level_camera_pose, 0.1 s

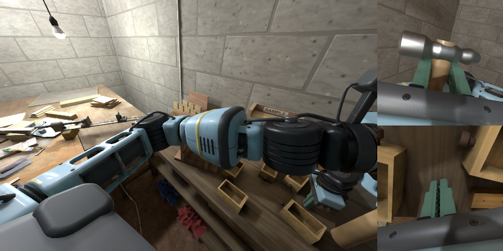R 433 491 214, 0 100 -1, 50 0 86, 3. L 346 87 78, 91 -24 -33, -34 -1 -94, 25. Base. Head 31 35. Camera 1330, 0 57 82, 100 0 0
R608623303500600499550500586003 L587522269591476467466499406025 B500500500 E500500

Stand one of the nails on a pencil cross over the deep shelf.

R608623303501600500550500586013 L587521269591476467466500406000
